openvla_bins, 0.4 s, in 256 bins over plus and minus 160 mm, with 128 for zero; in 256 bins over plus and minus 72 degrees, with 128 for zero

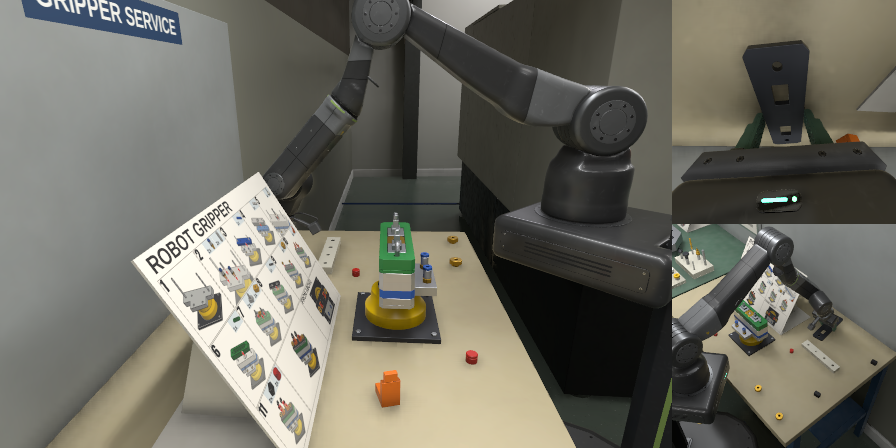R -184 103 984, -39 88 26, 8 31 -95, 56. Base. Camera 1201, -3 -95 -32

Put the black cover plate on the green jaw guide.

127 84 113 128 123 126 106 128 128 128
